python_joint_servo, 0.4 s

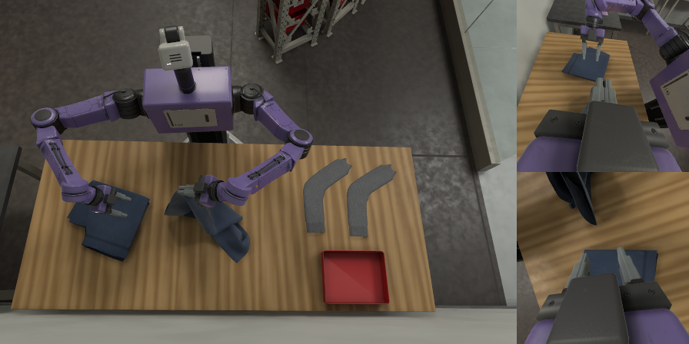R joints 114 76 80 110 -31 -96 -17, 468 -263 1003, 9 48 -87, 98 -17 0, 52. L joints 104 38 103 88 -10 -82 -25, 471 -9 1186, -20 -86 -48, -97 22 0, 3. Torso joints 670. Base. Camera 792 180 2274, -32 6 -94, 7 100 4
right.servo_j([1.991, 1.330, 1.390, 1.916, -0.535, -1.670, -0.300])
right.gripper.move(0.052)
left.servo_j([1.822, 0.661, 1.803, 1.538, -0.171, -1.431, -0.435])
left.gripper.move(0.003)
torso.move(0.670)
base.move(0.000, 0.000, 0.000)

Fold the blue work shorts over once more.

right.servo_j([2.021, 1.246, 1.369, 1.857, -0.534, -1.806, -0.256])
right.gripper.move(0.049)
left.servo_j([1.719, 0.791, 1.771, 1.628, -0.249, -1.386, -0.519])
left.gripper.move(0.000)
torso.move(0.671)
